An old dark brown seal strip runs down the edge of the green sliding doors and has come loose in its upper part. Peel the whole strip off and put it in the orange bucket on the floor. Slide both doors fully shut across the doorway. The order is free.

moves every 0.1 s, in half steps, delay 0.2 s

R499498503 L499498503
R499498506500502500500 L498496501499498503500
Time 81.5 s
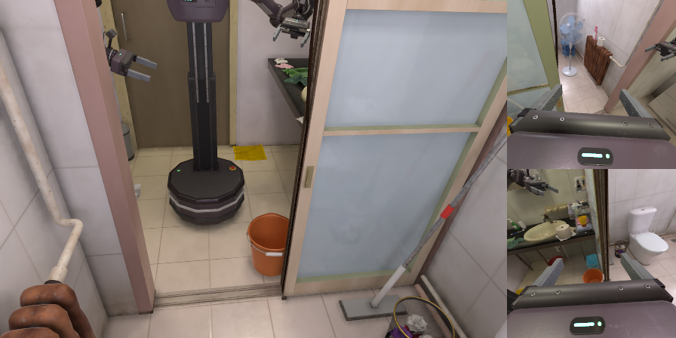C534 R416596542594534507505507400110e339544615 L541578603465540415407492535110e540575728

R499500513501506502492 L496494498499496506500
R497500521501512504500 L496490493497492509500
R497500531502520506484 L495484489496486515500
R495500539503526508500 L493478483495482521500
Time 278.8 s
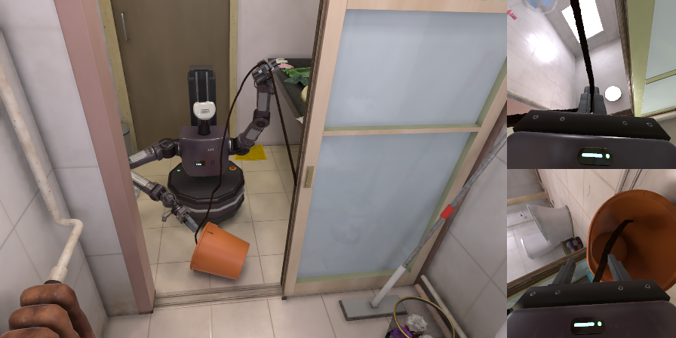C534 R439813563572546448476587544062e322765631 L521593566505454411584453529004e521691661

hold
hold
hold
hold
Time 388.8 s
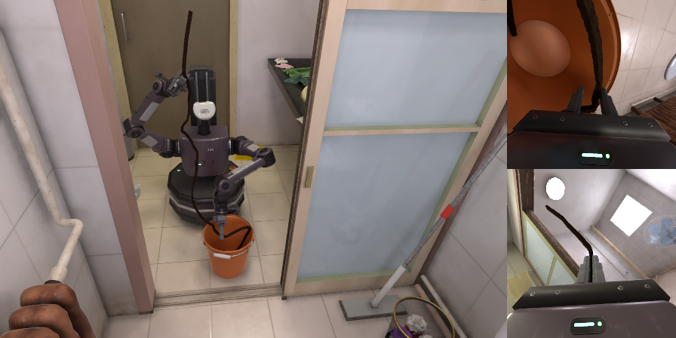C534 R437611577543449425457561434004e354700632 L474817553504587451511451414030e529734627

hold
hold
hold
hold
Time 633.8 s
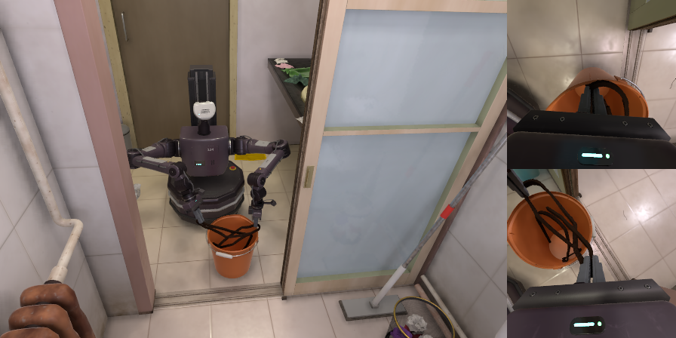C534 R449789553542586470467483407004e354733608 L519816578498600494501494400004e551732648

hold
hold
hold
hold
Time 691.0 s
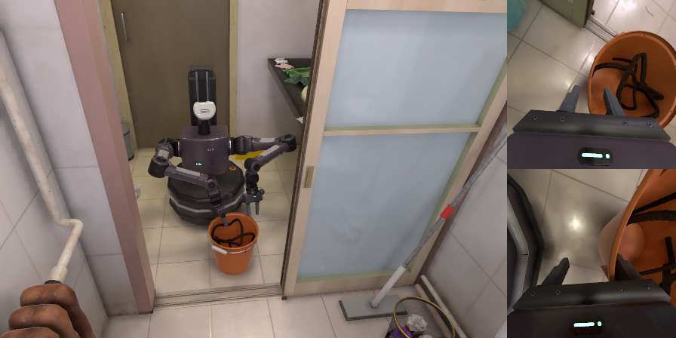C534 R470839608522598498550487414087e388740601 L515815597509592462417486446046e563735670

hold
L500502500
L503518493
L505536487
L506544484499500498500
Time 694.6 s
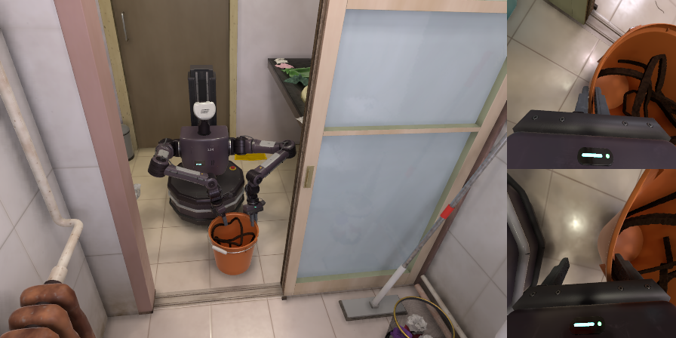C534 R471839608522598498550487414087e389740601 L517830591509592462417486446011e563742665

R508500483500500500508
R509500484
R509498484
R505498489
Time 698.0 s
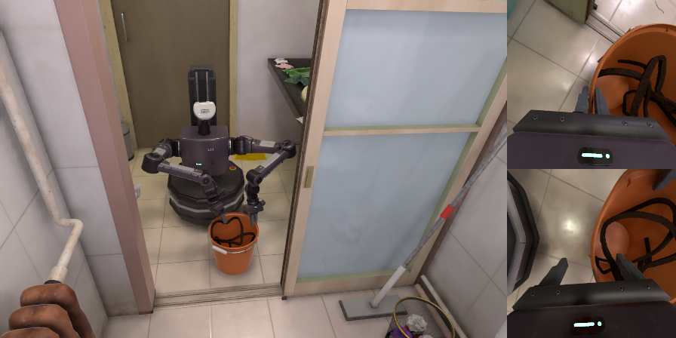C534 R469831603527596495554481418092e382735602 L517830591509592462417486446011e563742665

R503516501501500504495
R503512501501502504500
R503512501499502503495
R504512499499502503500
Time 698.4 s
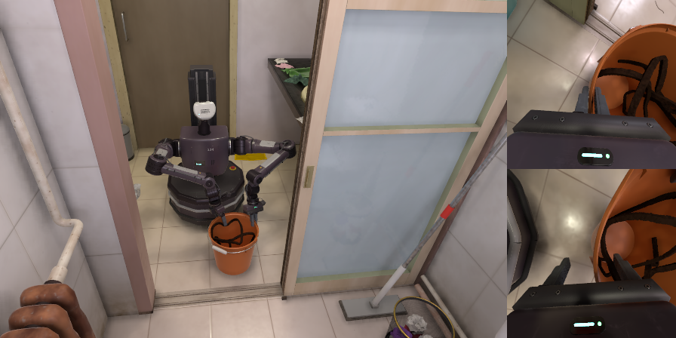C534 R470835603523597495555483418082e386737602 L517830591509592462417486446011e563742665

R504512499499502503495
R504512499501502504500
R506512501502502503484
hold
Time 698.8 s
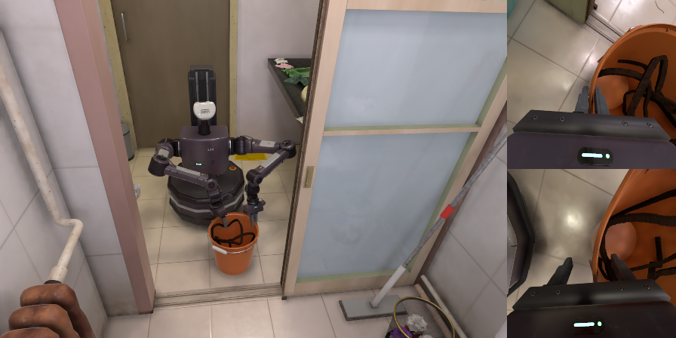C534 R471838602520598495554485417072e390738602 L517830591509592462417486446011e563742665

R504500502500502500483
hold
R504498502499502498500
hold
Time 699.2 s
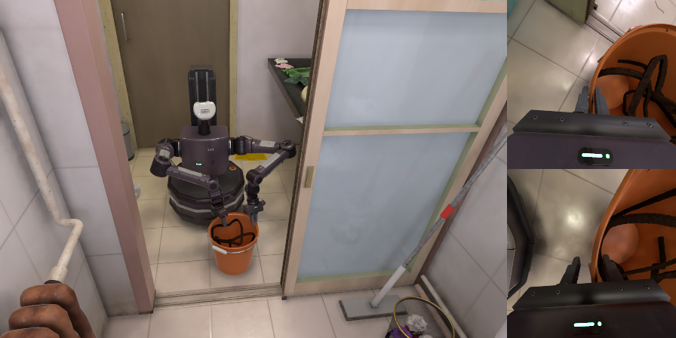C534 R472839603519598495553486417042e391739602 L517830591509592462417486446011e563742665

hold
hold
R501498497500500500491
R503498493500500500484
R504498492
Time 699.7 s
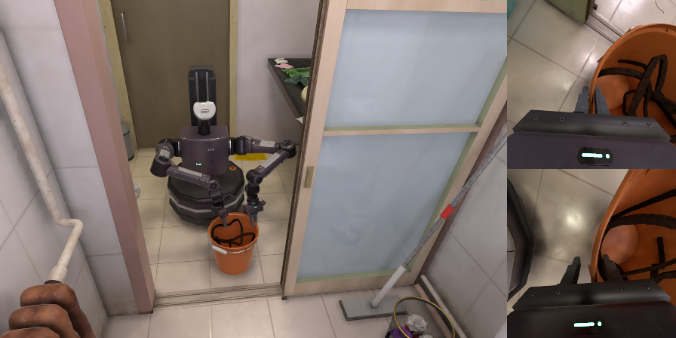C534 R472839603520598495553485416042e391739602 L517830591509592462417486446011e563742665

R504498492
hold
R500498500500500500492
R499498503
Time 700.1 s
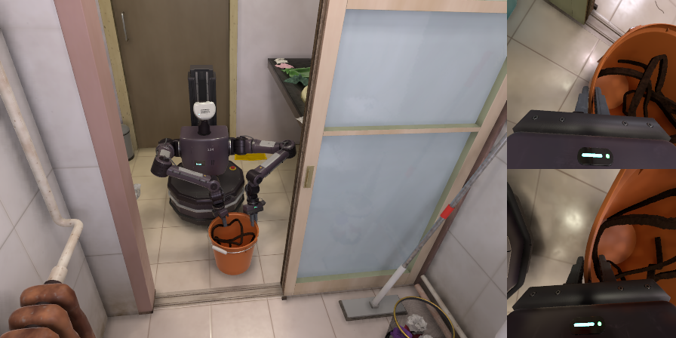C534 R473839601520598495553485416026e392739602 L517830591509592462417486446011e563742665

R499498503500500500493
R498498504
R498498504
R498498504
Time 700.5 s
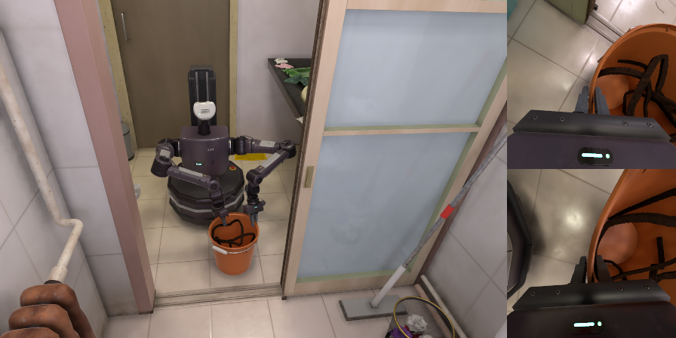C534 R473839602519598495553485416018e392739602 L517830591509592462417486446011e563742665

hold
R498498501500500500506
hold
hold
R498498501501500502532
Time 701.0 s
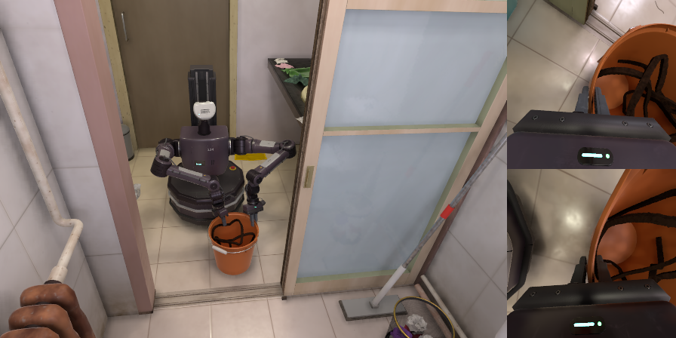C534 R473839602520598495553485416018e392739602 L517829591509592462417486446011e563742665

hold
hold
hold
hold
hold
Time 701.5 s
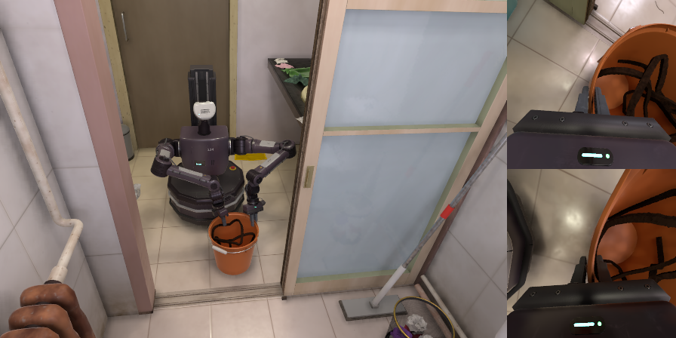C534 R473839602519598495553485416030e392739602 L517830591509592462417486446011e563742665

hold
hold
R498500501
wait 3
R509498506500506500503
R516498513502512499507
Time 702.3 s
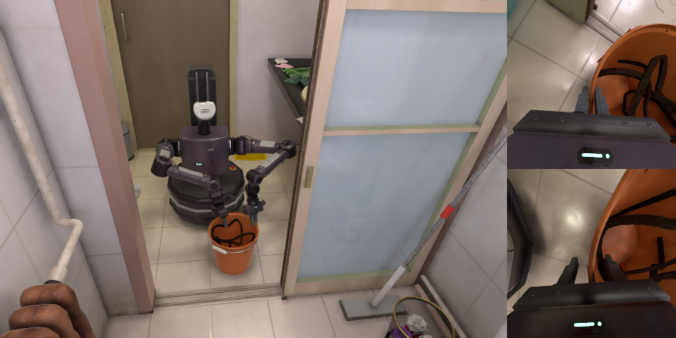C534 R472839602519598495553486416050e392739602 L517830591509592462417486446011e563742665

R518500517502512499500
R517500515501512502510
R518500517501512502500
R519500514500512500500
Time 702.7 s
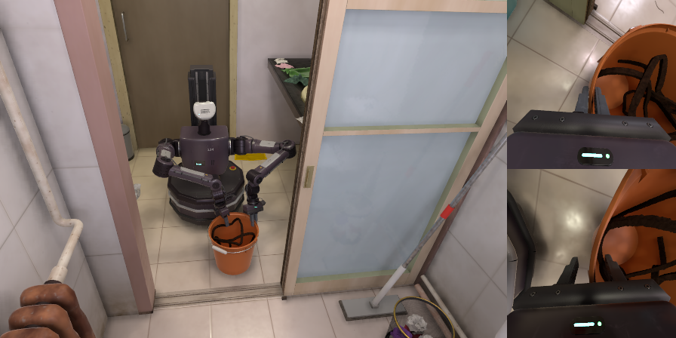C534 R476839605519598495546486413059e396740602 L517830591509592462417486446011e563742665

R519500511500512500500
R522498507502512499503
R521498505503512501500
R521498505503512501500
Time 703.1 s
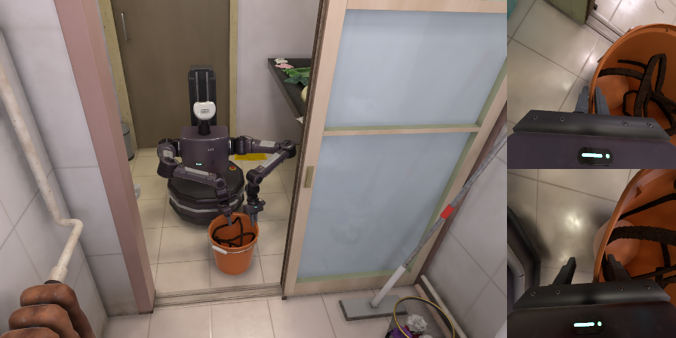C534 R480839608518598494538487408063e401742603 L517830591509592462417486446011e563742665

R522498507500512500500
R519498507500512500500
R512498504
hold
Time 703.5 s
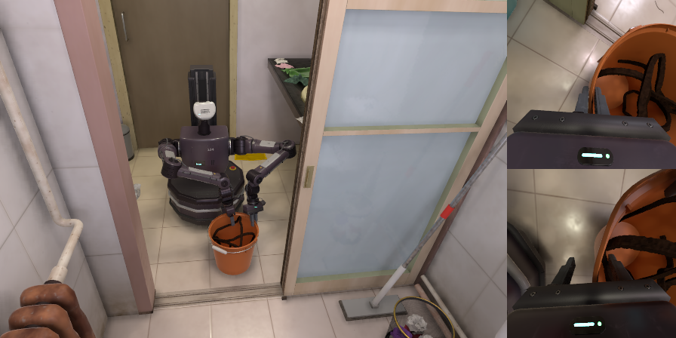C534 R485839609517598493530488405063e406743604 L517830591509592462417486446011e563742665

hold
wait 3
R499498498
hold
hold
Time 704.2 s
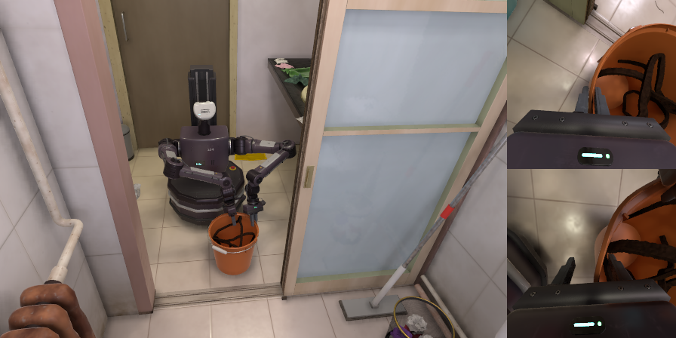C534 R486839609517598493528489405063e407743605 L517830591509592462417486446011e563742665

hold
R487496495502494499504
R473494492501488497506
R466494489501486497500
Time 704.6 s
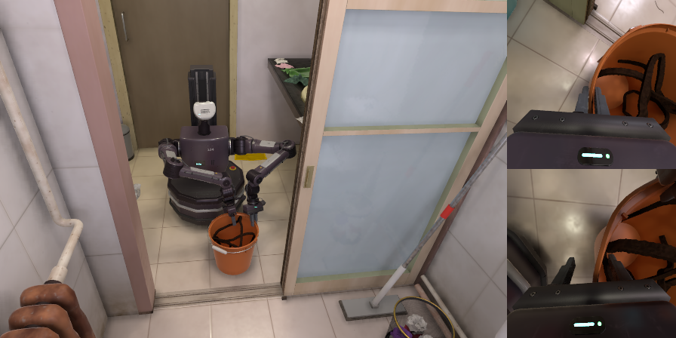C534 R485839608517598494529489405063e405743604 L517830591509592462417486446011e563742665

R469494490501486497509
R469494490502486496500
R469492490502488496504
R473478492506492491500
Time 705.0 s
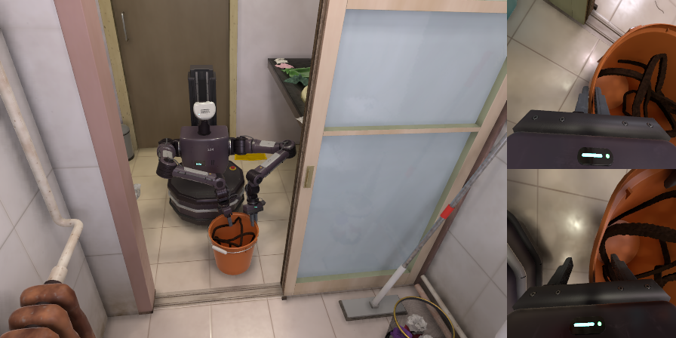C534 R478838606520598496539489409072e396741602 L517830591509592462417486446011e563742665

R481466496509496484504
R484460498512500482500
R484460498512500482504
R482460498512500482500
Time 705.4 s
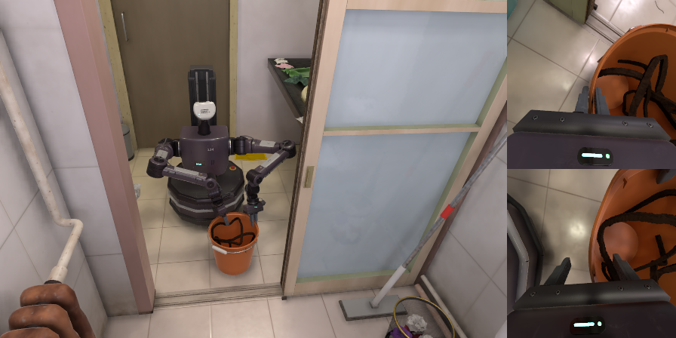C534 R473832605530595503542490410080e383740601 L517830591509592462417486446011e563742665

R482460498512500482504
R484460501513502484500
R485460503513504484504
R485460506513506484500
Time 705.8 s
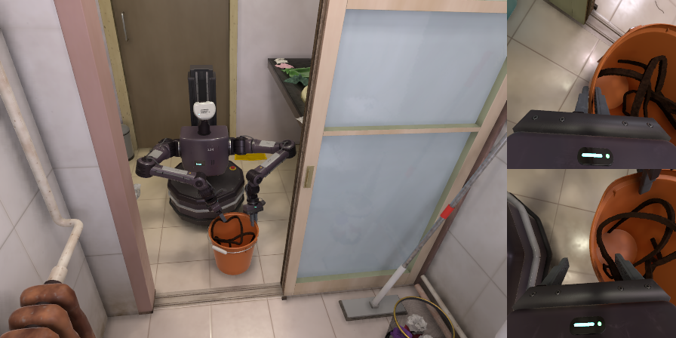C534 R470823604542590512540493409088e368741602 L517830591509592462417486446011e563742665

R485460506514506481504e445508515
R485460506514506481500e449506518
R485462506513504484500e451510516
R491476504508502490500
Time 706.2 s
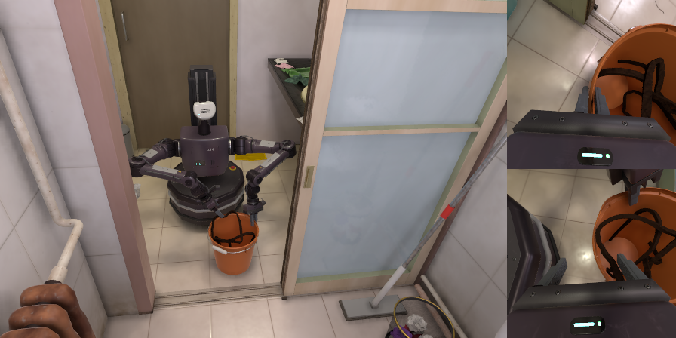C534 R466814606555582518536497407096e356743605 L517829591509592462417486446011e563742665

hold
hold
hold
hold
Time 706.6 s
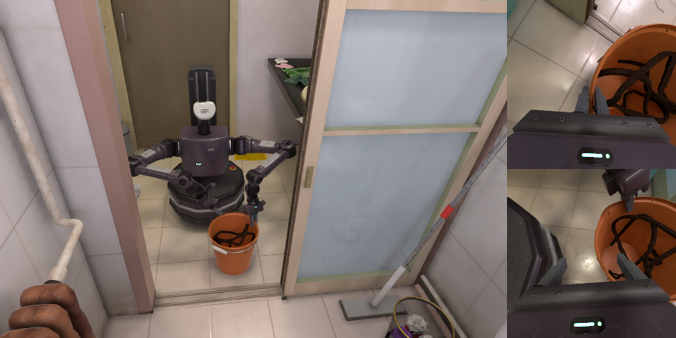C534 R465811606558579521535499406096e352744607 L517830591509592462417486446011e563742665

hold
R501500502
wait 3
R494496499500504500500 L504498502499498498500
R491490497500508500500 L509498503
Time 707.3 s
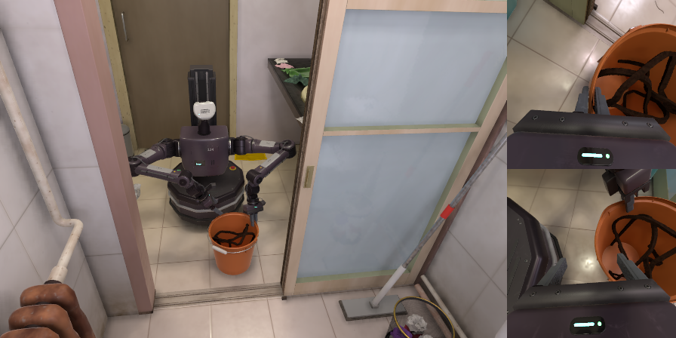C534 R466812606558579521535499406096e352744607 L517830591509592462417486446011e563742665

R484482494500512500500 L516498506501496497500
R477476491500516500500 L520498508501494497500
R471470486500522500500 L524498510501492497500
R467468484500526500500 L528498510502492496500
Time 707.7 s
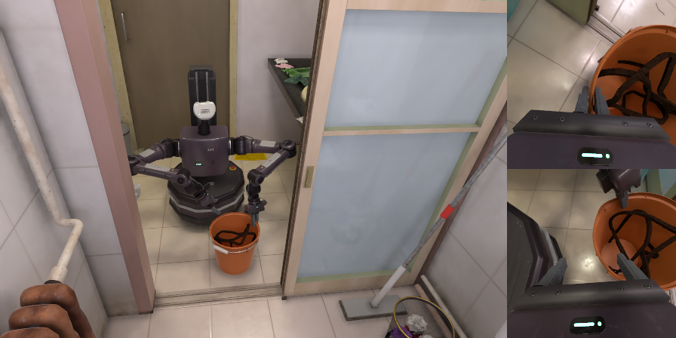C534 R462808605560579515526499403096e347743609 L520830592509592461418485445011e564743668

R464468483500526500500 L528498510502492496500
R463470481500526500500 L531498510502490496500
R460474481499526498500 L534498511502488496500
R458476480499528498500 L535498513502488496500
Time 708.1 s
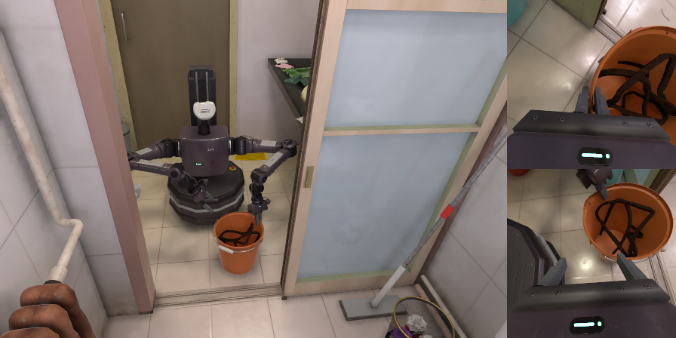C534 R455802601562579503506499400096e339742615 L526830594511592462421485441011e566745673

R455480480502528499500 L536500514502486496500
R454480478500528500500 L539500515502486496500
R451480478499528498500 L539500515502486496500
R451480478499528498500 L538498513503488498500
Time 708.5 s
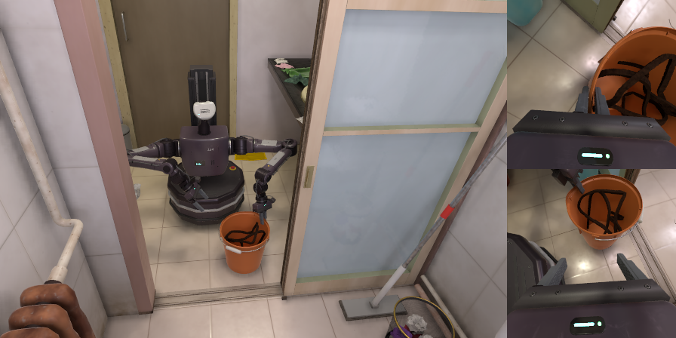C534 R445797596562578490485499401096e330742622 L533829597514592462425485435011e567748680

R451482478499528498500e470496537 L538498513503488498500
R452482479500528500500 L539500515502486496500
R452482479500528500500 L539500515502486496500
R451482478499528498500 L538500513503486498500
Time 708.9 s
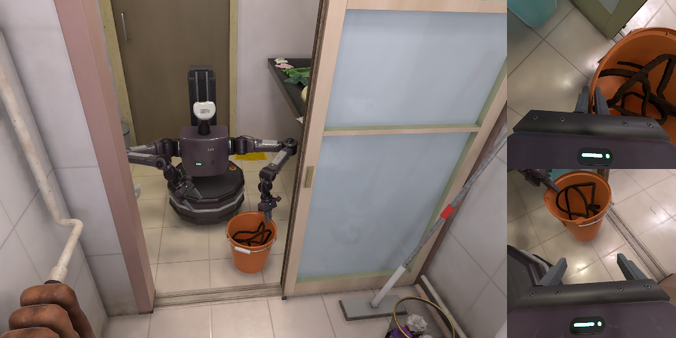C534 R434793591559577476464499407096e322742631 L541829600516592463430484430011e568751686

R451480478499528498500 L536500514503488498500
R451480478500528500500 L536500514504488495500
R452480479500526500500 L535500513505488497500
R452482479499526498500 L534498511503486498500
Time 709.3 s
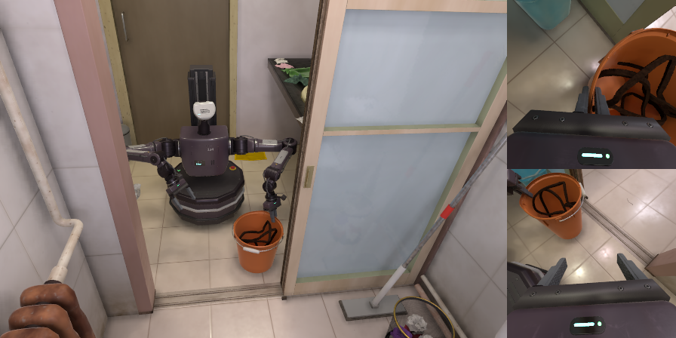C534 R423789586553577464445499417096e318743638 L549829602519592465436484425011e568753691

R455484480499526498500 L532500512503488498500
R462486483500522500500 L529500511503490498500
R473488489500514500500 L527500511503490498500
R484492494500510500500 L526500509505490497500
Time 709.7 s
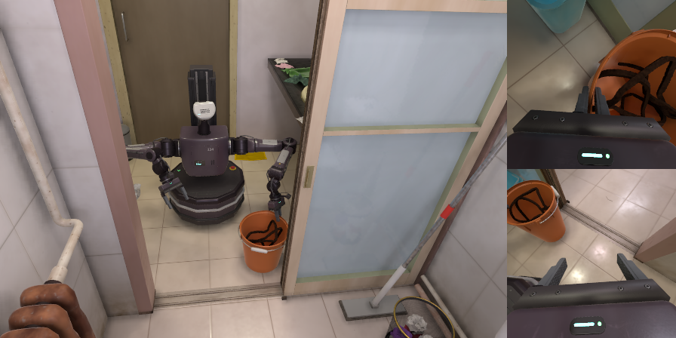C534 R414785582546576454430500428096e315744642 L556829604521592466441484421011e568755695

R492496498 L522500507505490497500
L519500507503492498500
R500500500 L517500508503494498500
L512500507503494498500
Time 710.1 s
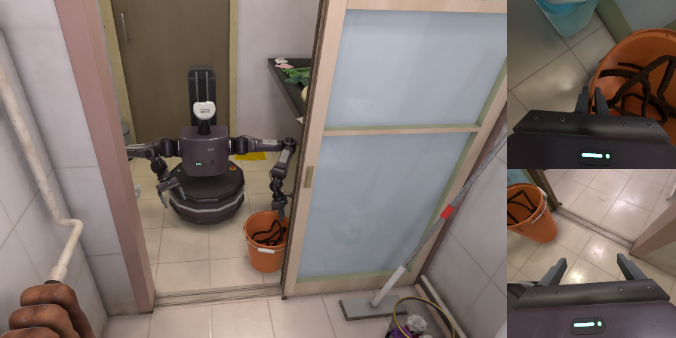C534 R411784581544576453427500432096e314744643 L560829606523592467445485418011e568756697

L508500504
hold
L501500502
hold
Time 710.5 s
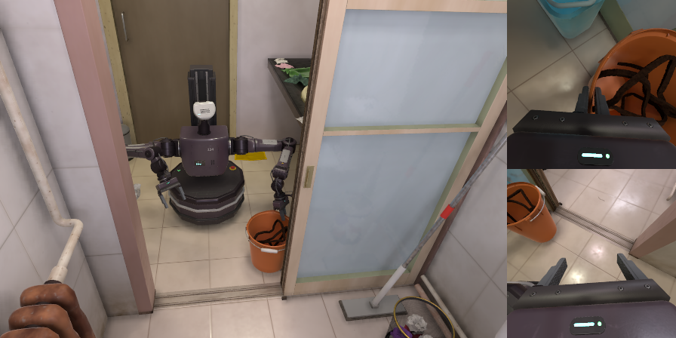C534 R411784581544576453427500432096e315744643 L562829606524591467447484417011e568756698

L500500500504498499514
hold
hold
L499502503503498498500
hold
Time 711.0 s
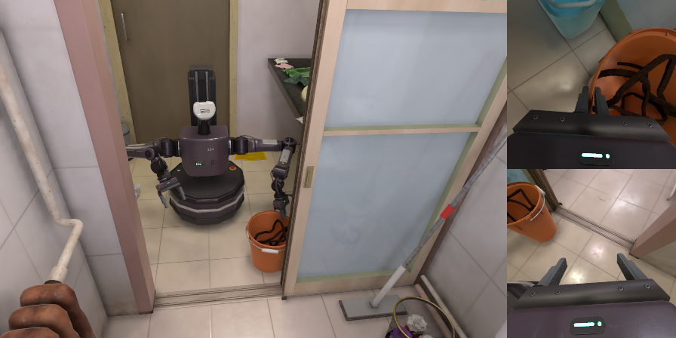C534 R411784581544576453427500432096e315744643 L562829606524592468447484417011e568756698

hold
hold
L500498500
hold
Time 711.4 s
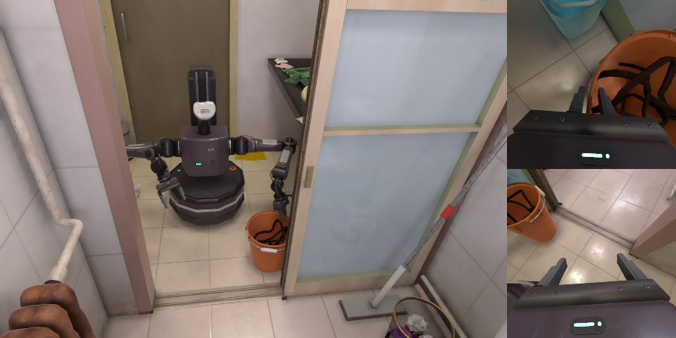C534 R411784581544576453427500432096e315744643 L562830606525592469447486416025e568755696

hold
hold
hold
hold
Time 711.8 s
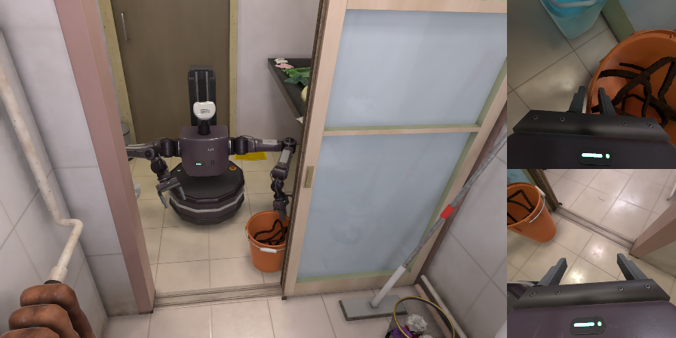C534 R411784581544576453427500432096e315744643 L562830606525592469447486416025e568755696

hold
hold
hold
hold
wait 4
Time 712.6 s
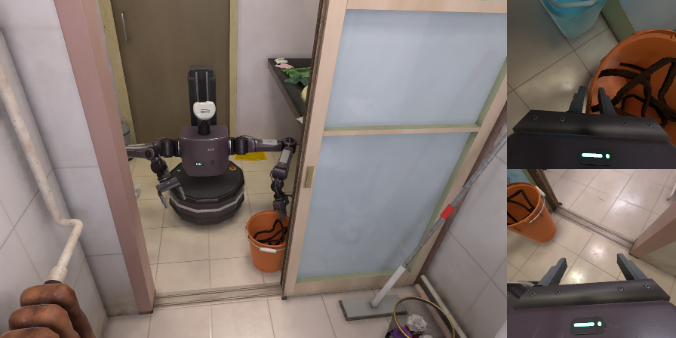C534 R411784581544576453427500432096e315744643 L562830606525592469447486416025e568755696

L499492503
L498486504
L494478509
L491470511
R492500498499502498500 L491460511499502498500
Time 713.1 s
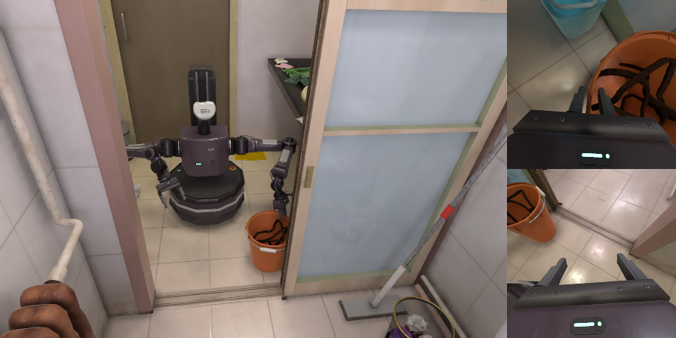C534 R411784581544576453427500432096e315744643 L561827607525592469447486416025e568756697

R482500495499506498500 L490454510498504497500
R469502490496510498500 L488450503494508494500
R454504483493514497504 L488452493490514492500
R439506478492518496500 L487456477485518488500
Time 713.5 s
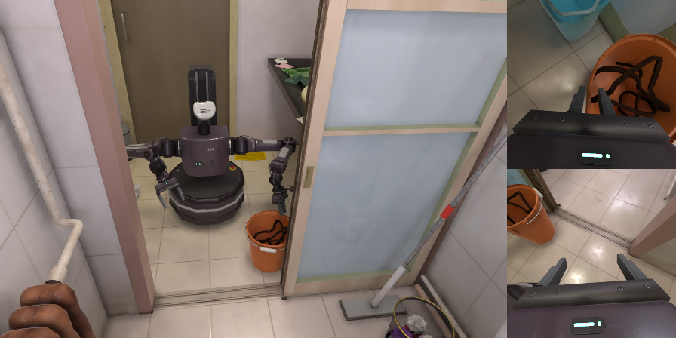C534 R408785580543575450424500435096e313746646 L559818609526590466444485418025e568756700

R428508476492520496506 L484460462483522485497
R423508472491522497500 L484466451483524485500
R423506472491524497508 L482470445481524486500
R424508474491524494500 L482472442480526485500
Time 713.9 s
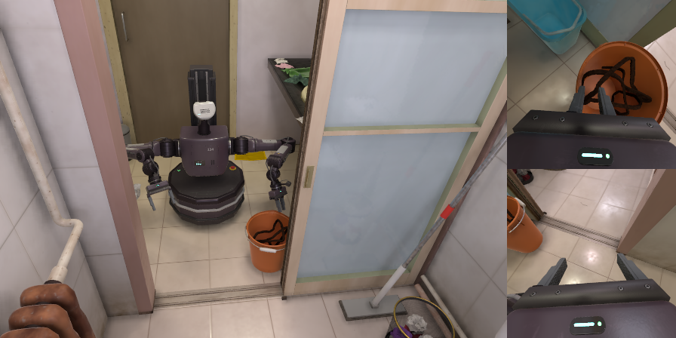C534 R393786574537570439415498447096e309752658 L556809601528583451430482430025e568757701

R424506474491524494510 L480472441480526485496
R423506472491524497500e495524549 L475472442481524486500
R423506472491522497500e499522542 L469474439481522486500
R424506474489522495500e502520542 L458474434482520488500
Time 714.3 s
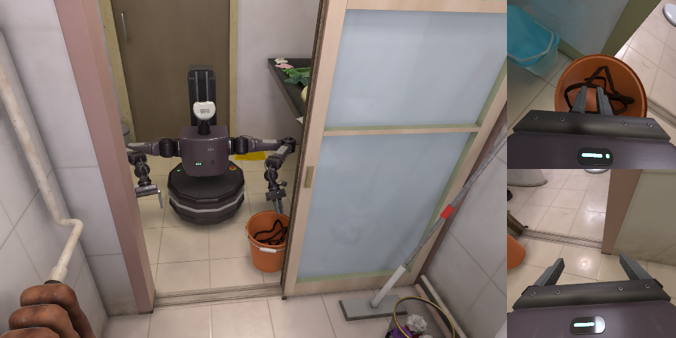C534 R376788568527565429407498463106e307757670 L551803588525572435417482448018e568756699

R425508476491522497503 L447474429483520490495
R433506476492520496500 L437472429486518490500e498460433
R443506480492518496500 L433474427486516490500e494454427
R458502488493514497500 L432472425486516490500e488456426
